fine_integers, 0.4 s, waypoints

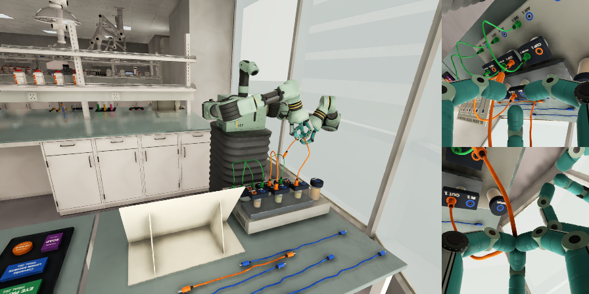R 474 110 378, 7 41 -91, 15 90 42, 0, tips 0 -8 133, 7 4 133, -4 5 132. L 402 162 324, -5 -54 -84, 6 84 -54, 23, tips 0 19 133, 17 -9 132, -17 -10 133. Base. Camera 1248 -634 658, -87 36 -33, 37 93 4
47428,10993,37798,2577,30254,6625,0,0,-787,13279,743,403,13262,-448,540,13216,40199,16171,32444,-1134,-29864,8733,2251,0,1914,13277,1698,-926,13248,-1669,-965,13286,0,0,0

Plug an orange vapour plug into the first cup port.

47581,12271,38287,2536,30242,6699,1168,0,877,11831,-1485,-855,11016,1444,-837,11036,40205,16146,32446,-1138,-29862,8732,2250,0,1908,13276,1724,-932,13263,-1659,-958,13292,-2,6,1
